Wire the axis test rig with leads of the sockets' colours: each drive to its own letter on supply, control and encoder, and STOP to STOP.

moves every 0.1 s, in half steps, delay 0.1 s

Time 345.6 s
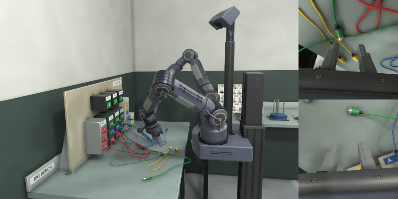C509 R504605724483598512441500419035e572498696 L513628607530593521442500581034e517526535

L539506498500440500500
L532512496500450500500
L523524493500462500500
L509536489500478500500
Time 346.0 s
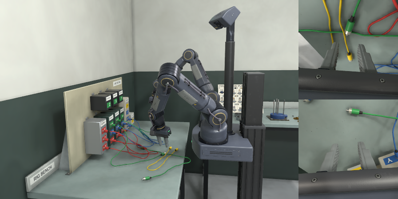C509 R504605724483598512441500419035e572498696 L520630607518593531413500550034e522518537

L500544485
L495544485
L495540485500500500466
L497524490
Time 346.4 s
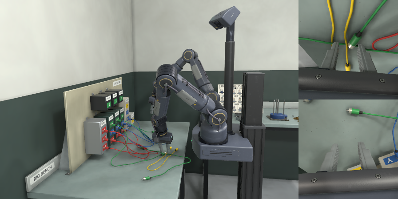C509 R504605724483598512441500419035e572498696 L520638604516593532410500544034e519521538

hold
hold
hold
hold
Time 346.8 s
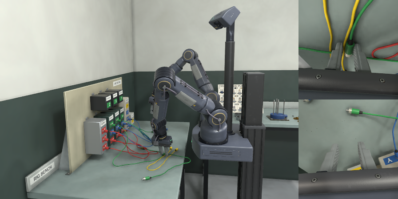C509 R504605724483598512441500419035e572498696 L519641603515593533410500544018e517523538

hold
hold
hold
hold
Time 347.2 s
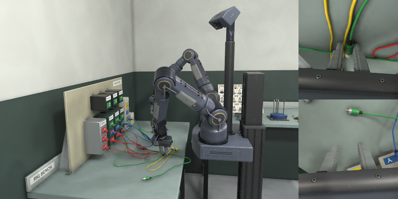C509 R504605724483598512441500419035e572498696 L520641603516593532410500544017e517523538

hold
hold
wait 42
L502498499500500500517
hold
